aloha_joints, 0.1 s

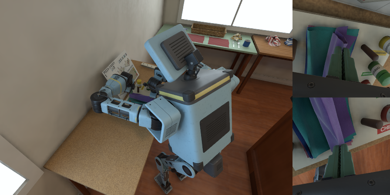R joints 123 2 -104 110 -93 93 72, 374 -1 906, 18 -27 -94, 55 -77 33, 2. L joints 114 40 -95 103 84 -66 -80, 537 126 908, 19 -26 -95, 55 -77 32, 2. Torso joints 414. Base. Camera -282 592 1749, 57 -44 -69, -59 -81 3
[1.997, 0.692, -1.664, 1.803, 1.469, -1.146, -1.398, 0.02, 2.155, 0.041, -1.818, 1.928, -1.624, 1.621, 1.256, 0.02, 0.414, 0.000, 0.000, 0.000]

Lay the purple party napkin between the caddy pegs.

[1.970, 0.741, -1.664, 1.847, 1.435, -1.099, -1.397, 0.05, 2.144, -0.017, -1.837, 1.905, -1.638, 1.634, 1.294, 0.00, 0.414, 0.000, 0.000, 0.000]
